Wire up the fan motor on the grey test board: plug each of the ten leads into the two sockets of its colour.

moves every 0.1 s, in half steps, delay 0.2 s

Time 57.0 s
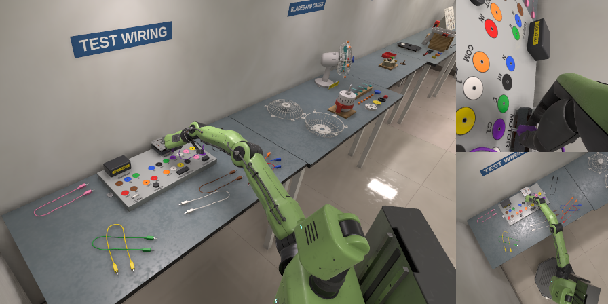C538 R451720536487579560403502477000t517536625i516558626m507545563r490543555e528666462

hold
hold
hold
R500510500500502500500
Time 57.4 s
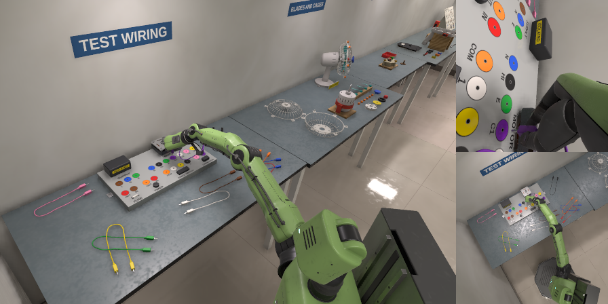C538 R451721536487579560403501477000t516536624i516558626m507545563r490543555e527668462

R500516498
R500516498500502500500
R500510500500502500500
R500508498
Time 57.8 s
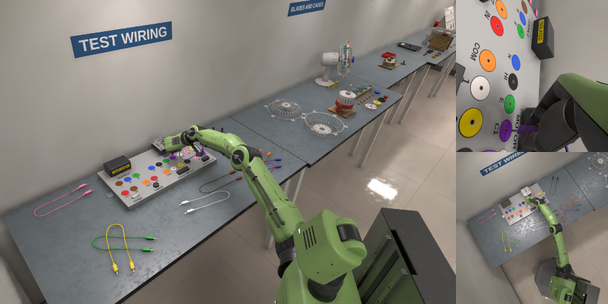C538 R451723536488579560402501478000t516536624i516558626m507545563r490543555e528669462

R500508498500502500500
R500508500
R500506500
R500506500500502500500
